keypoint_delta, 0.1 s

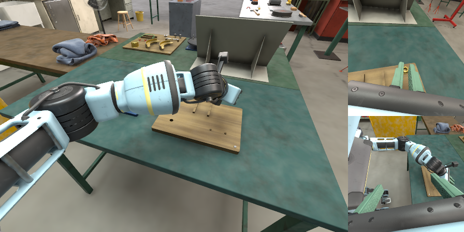R 209 26 95, -76 57 32, 25 -19 95, 110. L 190 316 457, 55 57 61, 74 0 -67, 12. Camera 423, 0 68 74, 100 0 0

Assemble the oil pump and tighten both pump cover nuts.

R499500500500499501500499501 L451493507485500514502500497
